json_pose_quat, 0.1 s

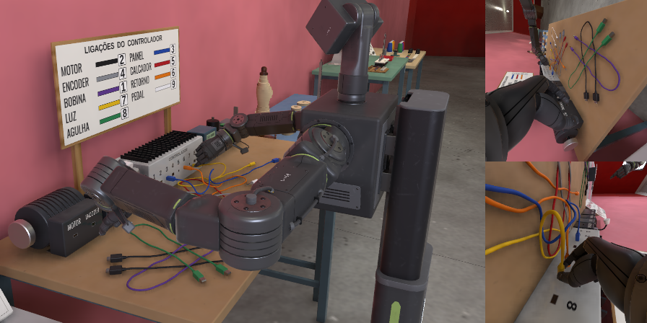R 633 -348 50, 74 5 -67, -6 100 1, 2, tips 12 29 104, 13 49 105, 6 38 52, -9 36 47, -19 35 43. L 451 369 167, 57 -5 -82, 8 100 0, 17, tips 13 -18 105, 13 -60 106, 6 -36 62, -8 -33 56, -18 -33 50. Base. Camera -175 1148 652, 37 -87 -33, -92 -40 2
{"right": {"position": [0.633, -0.348, 0.050], "rotation": [0.403, -0.024, 0.915, 0.017], "gripper": 0.002, "thumb": [0.012, 0.029, 0.104], "index": [0.013, 0.049, 0.105], "middle": [0.006, 0.038, 0.052], "ring": [-0.009, 0.036, 0.047], "little": [-0.019, 0.035, 0.043]}, "left": {"position": [0.451, 0.369, 0.167], "rotation": [0.301, 0.040, 0.953, -0.012], "gripper": 0.017, "thumb": [0.013, -0.018, 0.105], "index": [0.013, -0.060, 0.106], "middle": [0.006, -0.036, 0.062], "ring": [-0.008, -0.033, 0.056], "little": [-0.018, -0.033, 0.050]}, "base": [0.000, 0.000, 0.000]}

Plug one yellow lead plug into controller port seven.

{"right": {"position": [0.636, -0.350, 0.052], "gripper": 0.000, "thumb": [0.014, 0.041, 0.101], "index": [0.014, 0.039, 0.102], "middle": [0.006, 0.038, 0.053], "little": [-0.018, 0.034, 0.043]}, "left": {"position": [0.450, 0.369, 0.168], "gripper": 0.018, "middle": [0.006, -0.037, 0.061]}}
